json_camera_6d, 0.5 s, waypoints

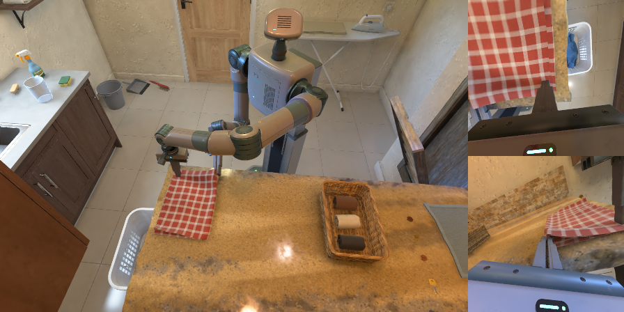R -77 79 1219, 0 87 -49, -86 25 44, 4. L -262 83 1227, 1 64 77, -100 -6 7, 0. Camera 1013, -1 -64 -77
{"right": {"position": [-0.077, 0.079, 1.219], "rotation": [-0.510, -0.416, -0.753, -0.860, 0.250, 0.444], "gripper": 0.004}, "left": {"position": [-0.262, 0.083, 1.227], "rotation": [-0.088, 0.768, -0.634, -0.996, -0.059, 0.066], "gripper": 0.000}}

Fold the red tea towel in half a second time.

{"right": {"position": [-0.076, 0.069, 1.223], "rotation": [-0.518, -0.414, -0.749, -0.856, 0.256, 0.450], "gripper": 0.014}, "left": {"position": [-0.263, 0.085, 1.229], "rotation": [-0.087, 0.769, -0.633, -0.996, -0.061, 0.063], "gripper": 0.000}}
